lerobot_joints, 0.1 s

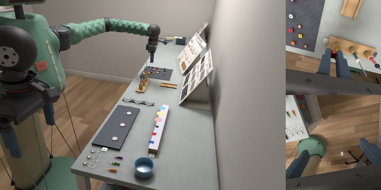R joints 18 108 -5 123 112 -91 30, 508 -538 1191, 0 0 -100, 0 -100 0, 110. L joints 82 85 -77 118 -89 94 36, 596 539 1027, 0 0 -100, 5 -100 0, 12. Torso joints 654. Base. Camera 834 -859 1526, -18 86 -48, 97 23 4
{"right_j1.pos": 18.5, "right_j2.pos": 108.4, "right_j3.pos": -5.4, "right_j4.pos": 123.4, "right_j5.pos": 112.1, "right_j6.pos": -91.5, "right_j7.pos": 29.9, "right_grip.pos": 100, "left_j1.pos": 81.8, "left_j2.pos": 85.3, "left_j3.pos": -77.4, "left_j4.pos": 118.3, "left_j5.pos": -88.8, "left_j6.pos": 93.9, "left_j7.pos": 35.7, "left_grip.pos": 11, "t1.pos": 654.2, "forward.pos": 0.0, "left.pos": 0.0, "turn_left.pos": 0.0}

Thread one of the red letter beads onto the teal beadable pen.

{"right_j1.pos": 18.7, "right_j2.pos": 108.2, "right_j3.pos": -6.0, "right_j4.pos": 123.6, "right_j5.pos": 111.8, "right_j6.pos": -91.2, "right_j7.pos": 29.9, "right_grip.pos": 100, "left_j1.pos": 83.8, "left_j2.pos": 84.0, "left_j3.pos": -76.5, "left_j4.pos": 122.8, "left_j5.pos": -86.9, "left_j6.pos": 96.2, "left_j7.pos": 39.2, "left_grip.pos": 8, "t1.pos": 658.2, "forward.pos": 0.0, "left.pos": 0.0, "turn_left.pos": 0.0}
